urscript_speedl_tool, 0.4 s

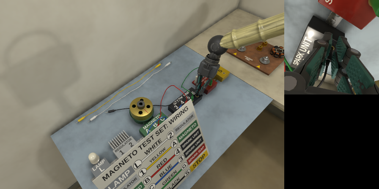R 240 781 592, -23 92 -32, 83 1 -56, 11. Camera 1626, -5 81 59, 100 7 0

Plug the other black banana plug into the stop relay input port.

speedl(in_tool([-0.001, 0.000, -0.010, 0.00, 0.00, 0.00]), a=5)
rq_move(205)
